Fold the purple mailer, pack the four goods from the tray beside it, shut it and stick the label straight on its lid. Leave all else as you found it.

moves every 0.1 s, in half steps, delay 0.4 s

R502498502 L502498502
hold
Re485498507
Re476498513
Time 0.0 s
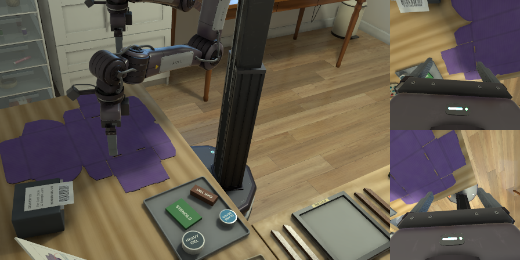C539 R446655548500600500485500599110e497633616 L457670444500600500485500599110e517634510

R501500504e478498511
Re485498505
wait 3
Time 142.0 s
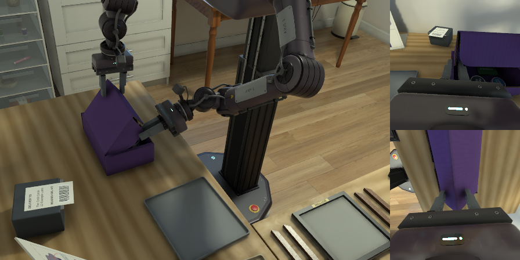C539 R448668495494600496413493451048e450561563 L473678460416533456455503589014e570612445

R517532515484500532500 L522468455487506496500
R517532515481502530500 L493482465474512491500
R515532513483500530500 L480490469467514488500
R512530510485500527500 L478492470467514488500e492484491
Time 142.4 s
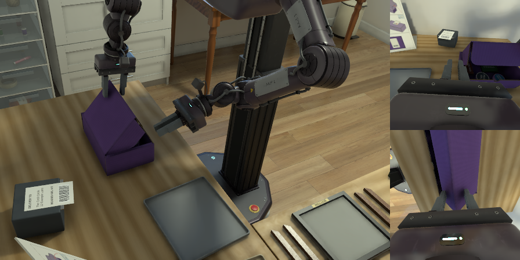C539 R449669495487599493414485451043e449561563 L486669454416533456455503589014e581603441

R510530508485500527500e509542484 L480492469467514488500
R510530508485500525512e502556491 L478492472467514488510
R516522511494500509500e502538498 L478494472467514488500
R521512514506500491527 L478494472467516488500
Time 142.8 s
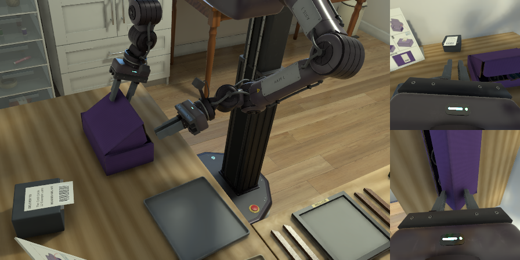C539 R452676497465591480420459455043e450564562 L485666446415530458464524590014e585595439

R521506514509500484500 L478496472467516488500
R519508513507500486500 L477496474467514488500
R514514511504500491500 L475498476467514488500
R512522510503500493500 L475500474469514488500
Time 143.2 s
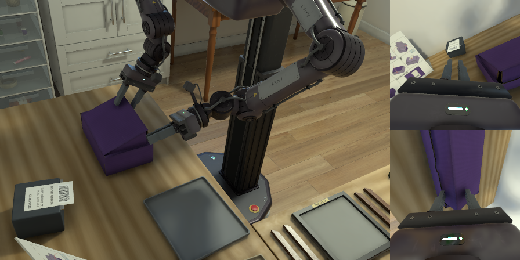C539 R455682499454585474426448458056e451572560 L480664438413528460477549584014e584592438

R510528508 L475500474469514488500
R507530507 L475500474467514488500
R505528505 L475502476467514488500
R505524505e502526502 L475500476467514490500
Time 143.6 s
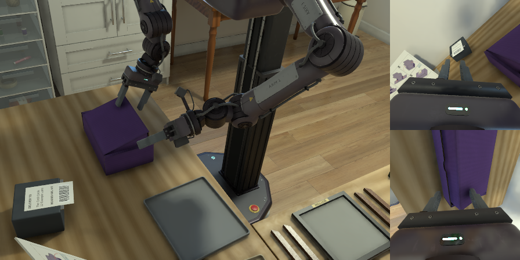C539 R459684501462590478422456456070e450573561 L474664432411526463492570571024e583591437

R503516504e499526506 L475500474467514490500
R503510504e499522506 L475502474469514488500
R500504502e499512504 L475500476469514488500
R500500502500500498500 L475500474467514488500
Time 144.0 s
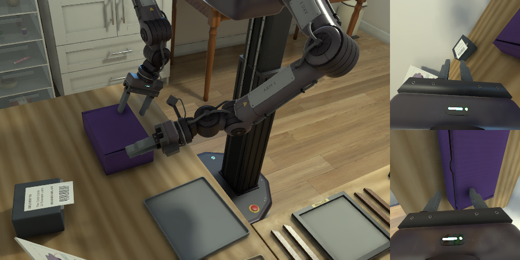C539 R460691502463590479421457456070e451578561 L468665425409526467506586551024e580591436

R502484502495498493500 L475502474467514488500
R502462500489494488460 L477502476469514488500
R495446495484492483460 L485498487480510492500
R488442490480490480460
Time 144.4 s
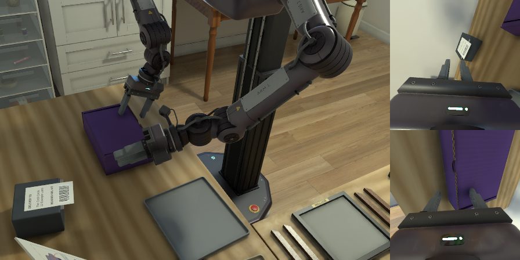C539 R460693502463590479421457456070e450582562 L462666419408526471518594527024e577591436

R472452481477490478500e465468570
R453468470475488476460e474482566 Le492500500
R442478465475488476460e479496559
R436480464475488476500
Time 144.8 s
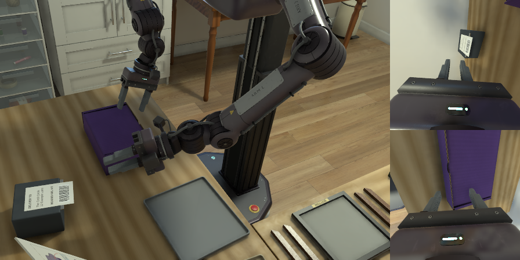C539 R459684500474591469419462456062e445576570 L458666414408528474526596508024e573591435

R439482469477490478500
R444482472480490482500
R457486478483492485500
R468488484487494488500
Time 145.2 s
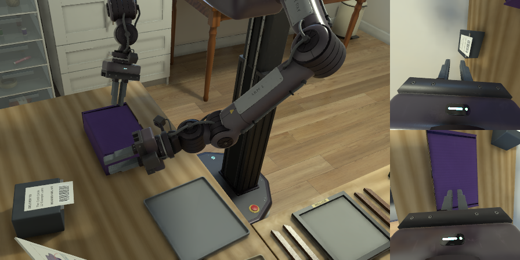C539 R449677493493587451417468455004e438571585 L458666415408528474527596508024e573591435

R482492493493498493500
hold
hold
R500498502
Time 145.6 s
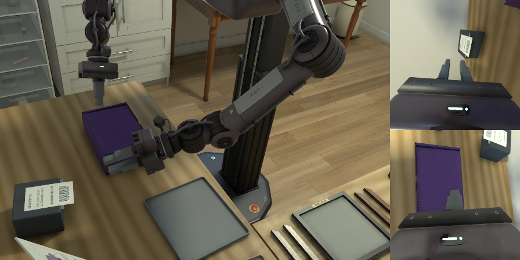C539 R437674487508579440416473453000e437575592 L458666415408528474527596508024e573591435

hold
hold
hold
hold
R502500502 L498498502
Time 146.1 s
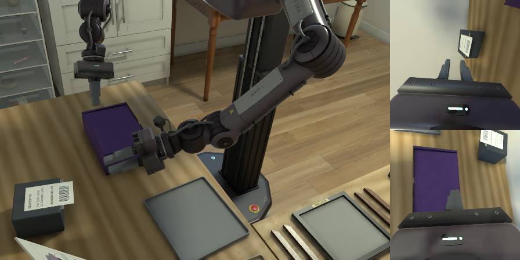C539 R436674486510578438415474453000e437576592 L458666415408528474526596508024e573591435

hold
L501498504
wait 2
L486522503497500505500
L470548502496500509500
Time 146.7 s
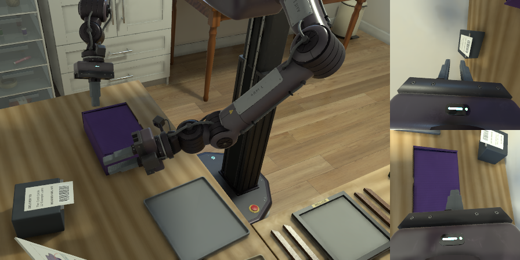C539 R436674486510578438415474453000e437577592 L458666415408528474526596508024e573591435

L458566502498500511500
L451572501496500511500
L447562498496500509500
L444542495
L449524492498498502500
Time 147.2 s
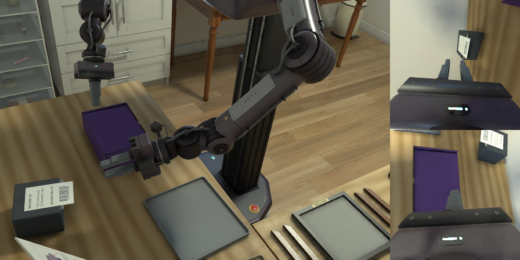C539 R436674486510578438415474453000e437577592 L454672415407524473523597506024e567597437

L458510492
L468504494500500500500
L476502494
L487500498
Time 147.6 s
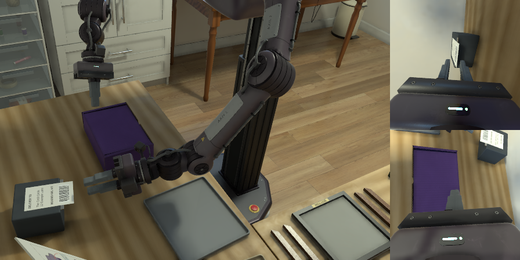C539 R436674486510578438415474453000e437576592 L440686413405517473517598504024e549616449

L496498503
hold
L503496504500500500496
hold
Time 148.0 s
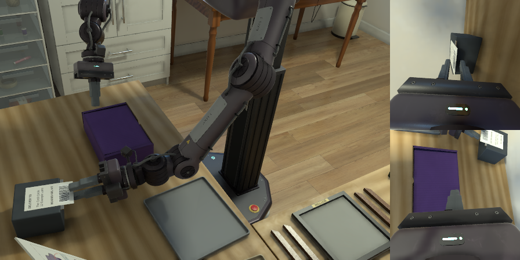C539 R436674486510578438415474453000e437576592 L434688411405517473516599504024e543618453

hold
hold
L501496504500500500496
hold
L503496504500500500496
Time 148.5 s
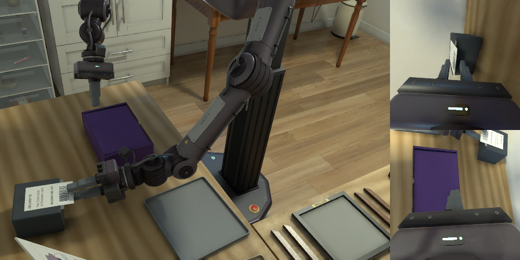C539 R436674486510578438415474453000e437576592 L433688411405517473516599504024e543619453

hold
L500496502500500500497
hold
L501496504498500500497
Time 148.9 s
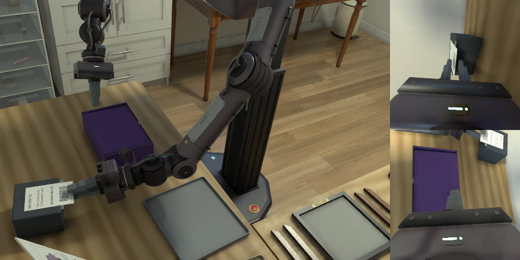C539 R436674486510578438415474453000e437576592 L433688411405517473516599505016e543619453

hold
L503498504500500500497
hold
R500500502
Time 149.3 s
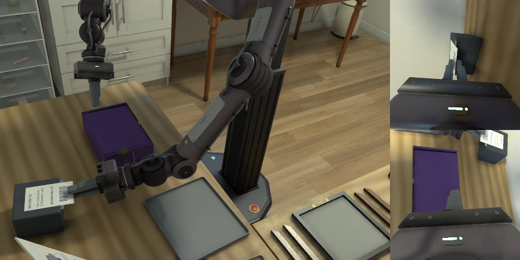C539 R436674486510578438415474453000e437576592 L433688411405517473516599505008e543619453

hold
hold
hold
L503496504
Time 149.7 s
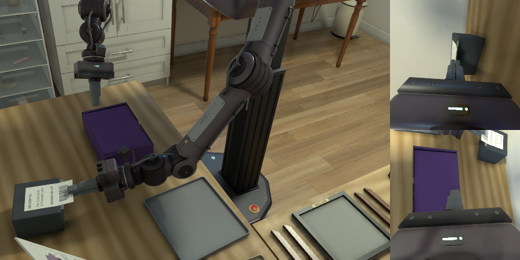C539 R436674486510578438415474453000e437577592 L433687411405515473515599504000e543619454

L503486504e500476482
L505470505e508468470
L507458505
L514450507
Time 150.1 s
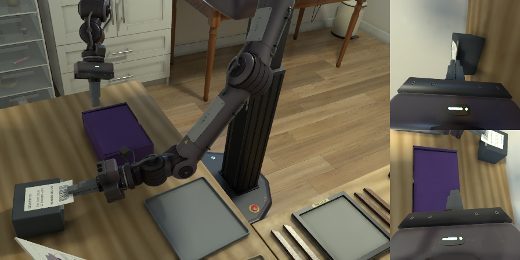C539 R436674486510578438415474453000e437577592 L433687411405515473515599504000e542619454

L518444509
L520444508
L518446507
L511466506
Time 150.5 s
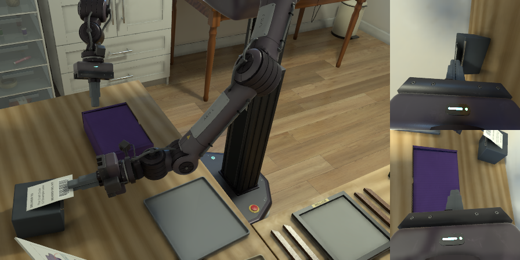C539 R436674486510578438415474453000e437577592 L434681411405517473516599505000e546613447

hold
hold
L500496502
R501498504 L502496508
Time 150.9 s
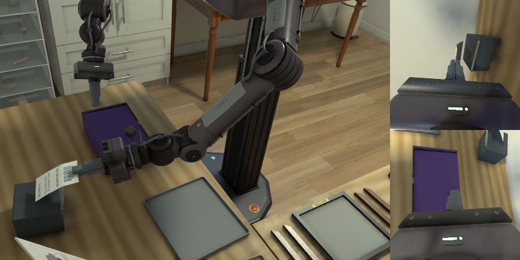C539 R436674486510578438415474453000e437577592 L438669412405517473516599505000e555603440

R498498511 L509494535500498500500
R496498519e499494504 L519492568500494500500
R496498521 L526490591500492500500
R498498519500502500500 L528490602500494500500
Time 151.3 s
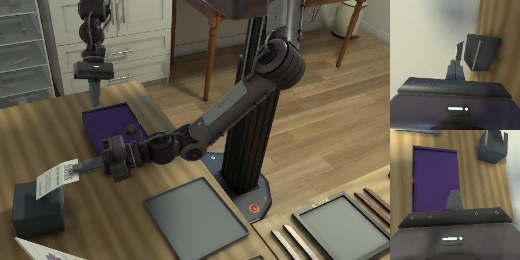C539 R436674486510578438415474453000e437577592 L438669412405517473516599505000e556602439

R497500517 L532494602498494500500e501512504
R497498515 L536496599498492500500e494518509
L538498599500492500500e494526513
L542498598500492500500e491534518
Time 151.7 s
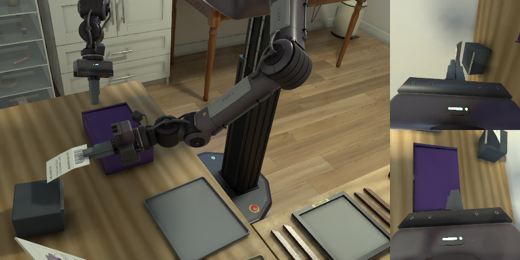C539 R435674489510578438415474454000e436575594 L442668428406517469516599506000e559602439

L544498597500492502500e489542525
L544498597500492502500
L542500600498492500500e499564545
L535502597498492500500e514578560
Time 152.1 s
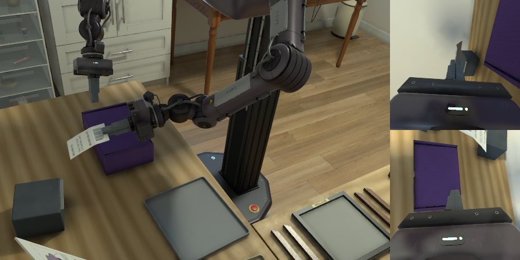C539 R434674491509578438415474454000e436575596 L451667450409518464517598506000e560605440

L515512589498492502500e515582575
L495524580500494502500e508576584
R500500502 L484526562500494500500e501560575
L482522544e498542560
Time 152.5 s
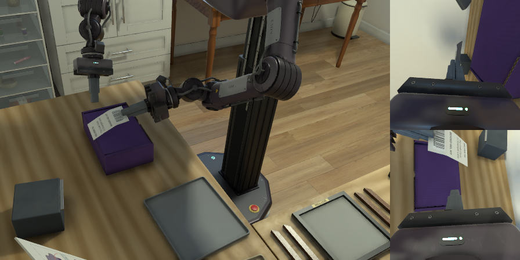C539 R434674491509578438415474454000e436575596 L460667471411518458516598507000e559616448

L489512525500498500500
hold
hold
hold
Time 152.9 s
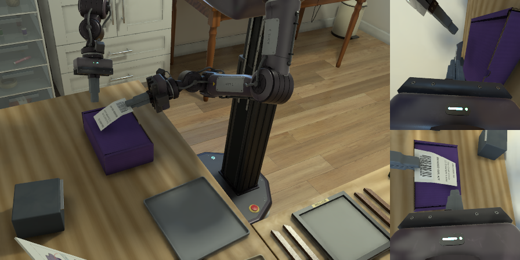C539 R434674491509578438415474454000e436575596 L459672487413517453515599508000e561633465

hold
hold
L502500500
hold
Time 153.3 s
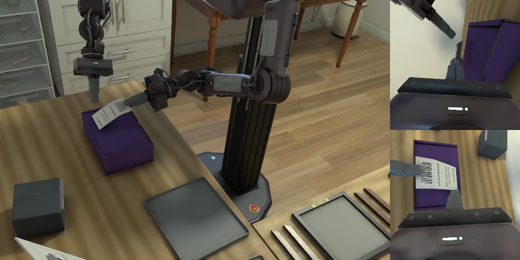C539 R434674491510578438415474454000e436575596 L458673489413517453515599508000e561636469

hold
hold
L502510500
R504500499 L502520500e507508513
R508504490 L502522502e512510518
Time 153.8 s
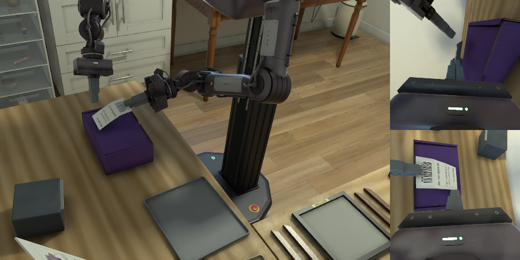C539 R434674491509578438415474454000e436575596 L458674489413517453515598508000e561635469

R516510478 L502522502e510510518
R522514467 L507524503e512510520
R523518461 L509526504e517512523
R525518460 L509526504e520512527
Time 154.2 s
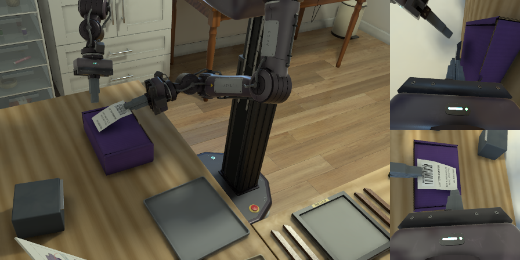C539 R434674491509578438415474454000e436575596 L458677488413517453515599508000e562636470

R524518465 L509524504e517512525
R517520474 L507514503e509506515
R511524486
R505522495
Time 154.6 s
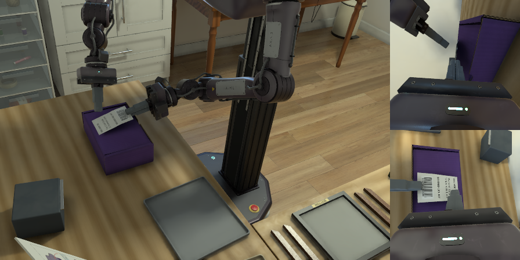C539 R439678483510578438415474454000e438579589 L459682489413517453515599508000e565639475

R502520502
R502514502
R502512502
hold
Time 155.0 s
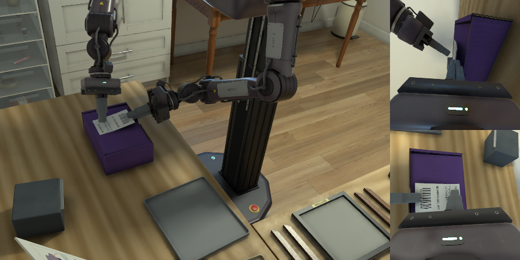C539 R442683478510578438415474454000e440583582 L459685489413517453515599508000e568640478

hold
hold
L500500502500500500512
hold
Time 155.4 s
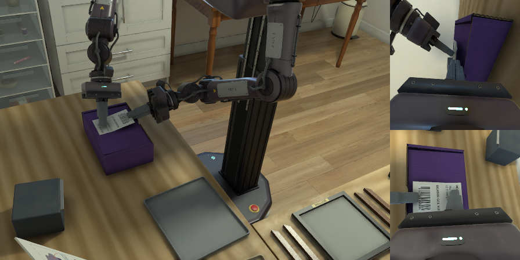C539 R442686478510578438415474454000e441586581 L459685489413517453515599508000e568640478

hold
hold
hold
hold
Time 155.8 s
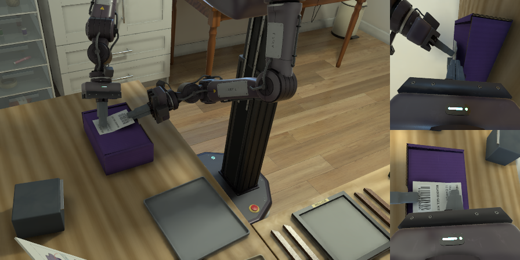C539 R442686478510578438415474454000e441586581 L459685489413517453515598508000e568640478

L502500502
L502498502
L502494502
L502492502
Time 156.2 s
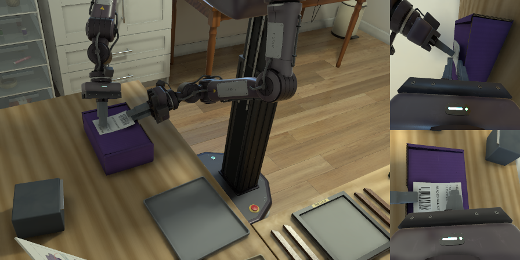C539 R442686478510578438415474454000e441586581 L459685489413517453515599508012e568640478

L504494501
L514494507e514502507
L527492515e532504516
R502492502 L542490518e547504519
R505484503 L552486514e551498512
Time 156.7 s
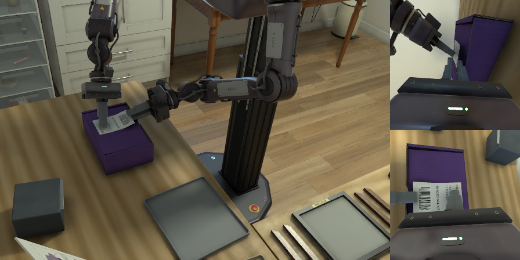C539 R442686478510578438415474454000e441586581 L459684489413517453515598508012e568640478

R516476509 L559476490e562484494
R530478517 L564468461e565468467
R537494521 L565464446
R534508520 L564464441
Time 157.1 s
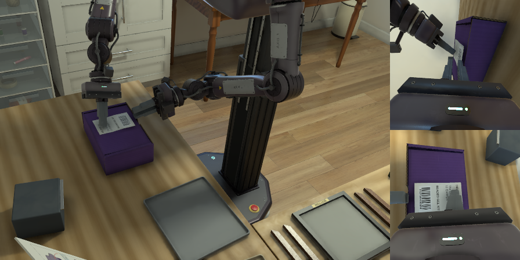C539 R442686478510578438415474454000e441586582 L465683492413518453515598508012e575640480

R521518512 L560466441
R507518505 L555468446e547446460
R500514502 L546472456e541454471
R500510502 L537478468498500500538
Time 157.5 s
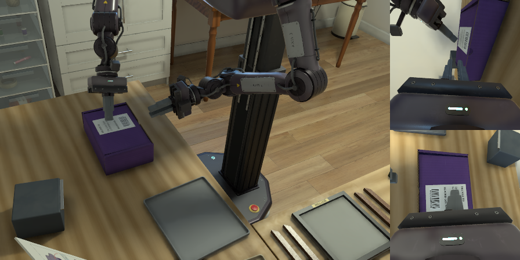C539 R448683481509578438415474454000e439583585 L479677485413518453516598508012e589634474

L519488484
L505496495
hold
hold
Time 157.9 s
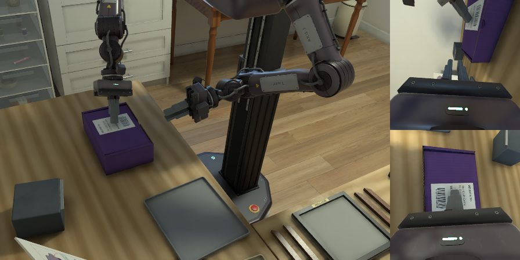C539 R450687482509578438415474454000e440586585 L491670473413518453515598508012e599622464

hold
hold
hold
R501502504
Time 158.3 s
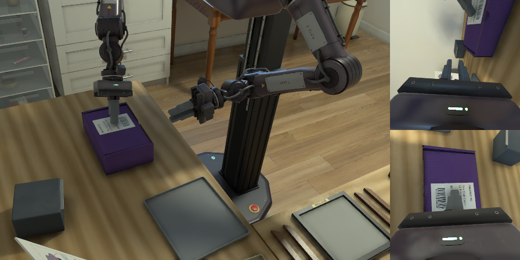C539 R450687482510578438415474454000e440586585 L493668471413517453515599508023e600619462

R501494504e499490496
R503484505
R516476511 L503498504
R532478518
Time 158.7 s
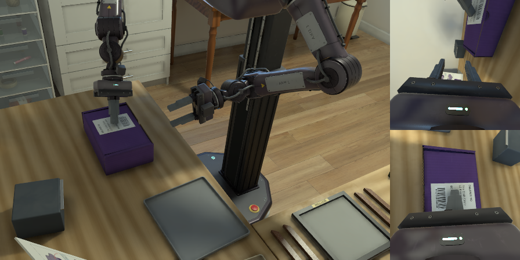C539 R450687482510578438415474454000e440586585 L493668471413517453515599508050e600619462

R539492523
R537508521
R521518514
R507518505
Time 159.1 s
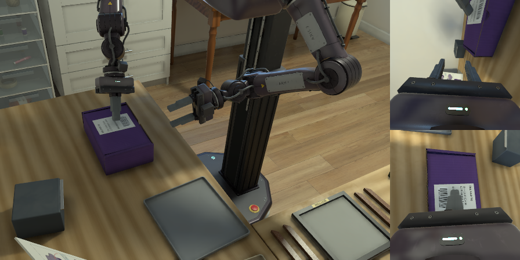C539 R452684483509578438415474454000e439583586 L493668471413517453515599508050e601619462

R500514502
R500510502
hold
hold
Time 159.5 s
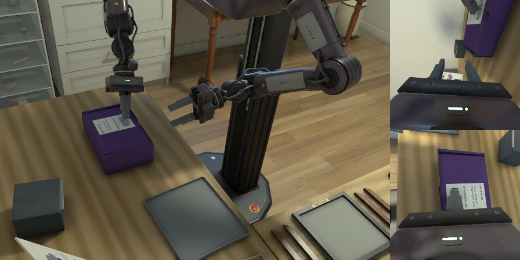C539 R458686487509578438415474454000e439584588 L493668471413517453515599508050e601619462

R501486504e498486498
R501464506500500500540e495474503
R501444514500500500540e490462520
R504436532500500500540e487456537
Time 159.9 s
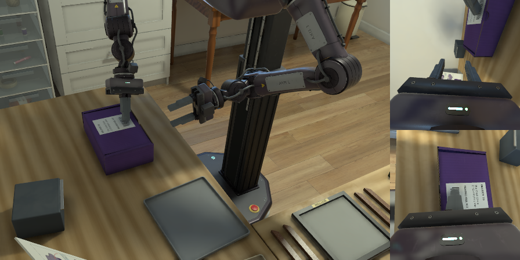C539 R458687487509578438415474454000e439586588 L493668471413517453515599508050e601619462

R507446564500498500540e486456562
R508456592500500500535e490478594
R506462603e497490611
R507466598
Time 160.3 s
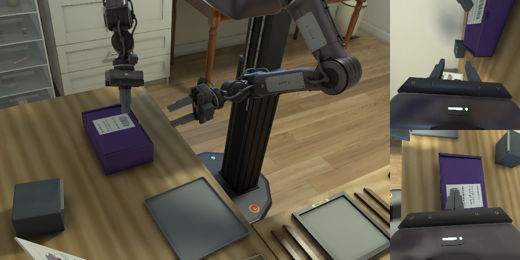C539 R458678489509578438415474454007e438580590 L493668470413517453515599508050e601619462

R508472582
R506480562e514502579
R503490534e511510547
Re504506511
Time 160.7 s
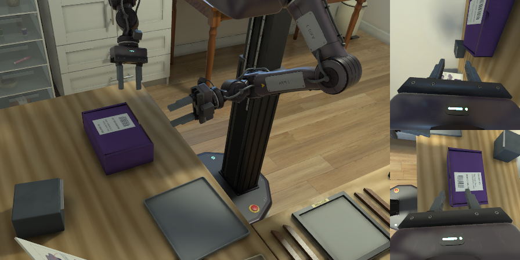C539 R460669508509578438415474454050e435574610 L493668471413517453515599508050e600619462

R502498500
hold
hold
hold
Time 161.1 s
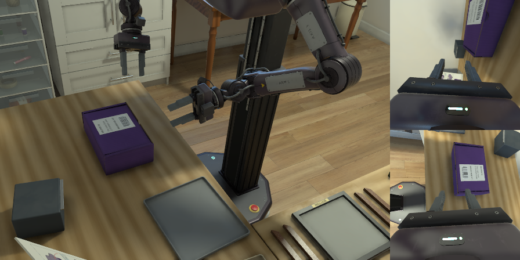C539 R461665520509578438415474454050e438573626 L493668471413517453515599508050e600619462

hold
hold
hold
hold
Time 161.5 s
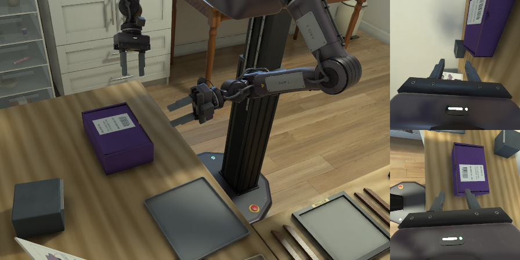C539 R461665519509578438415474454050e438573626 L493668471413517453515599508050e600619462

hold
hold
hold
hold
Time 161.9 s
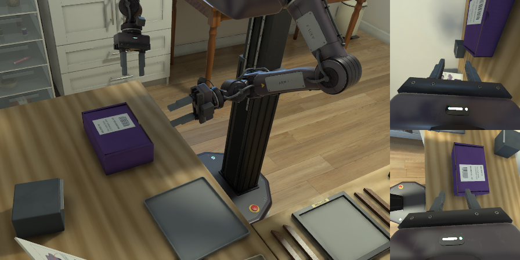C539 R461665519509578438415474454050e438573626 L493668471413517453515599508050e600619462

hold
hold
hold
hold
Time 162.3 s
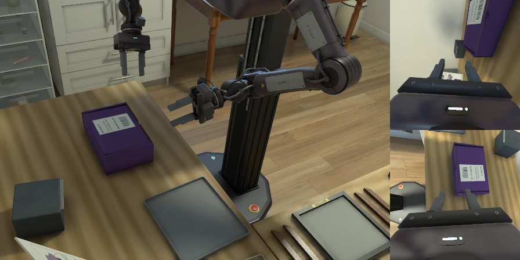C539 R461665519509578438415474454050e438573626 L493668471413517453515599508050e600619462

done
